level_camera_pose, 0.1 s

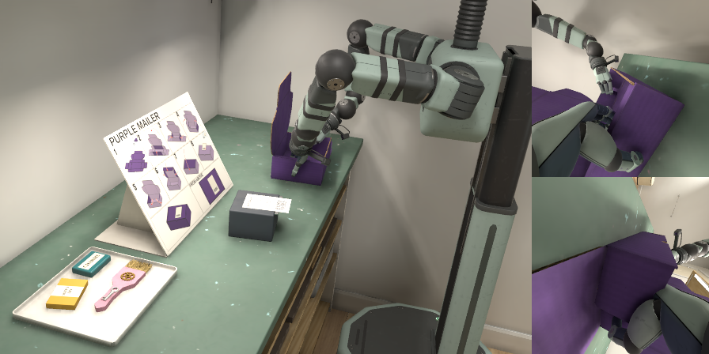R 166 672 1768, -76 62 17, -21 1 -98, 0, tips 11 27 91, 17 38 89, 6 39 53, -8 37 46. L 137 660 1550, -20 95 25, -23 20 -95, 46, tips 12 -9 104, 17 -68 105, 3 -66 105, -10 -65 102. Base. Camera 699, 3 41 91, 100 -7 0
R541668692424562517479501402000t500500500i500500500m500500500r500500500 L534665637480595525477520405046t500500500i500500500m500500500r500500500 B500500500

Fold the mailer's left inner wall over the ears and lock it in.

R541670692422560517479501402000t507524484i504486488m500499500 L534668637483596520476516404027t500494500i500505500m500504500r500503500
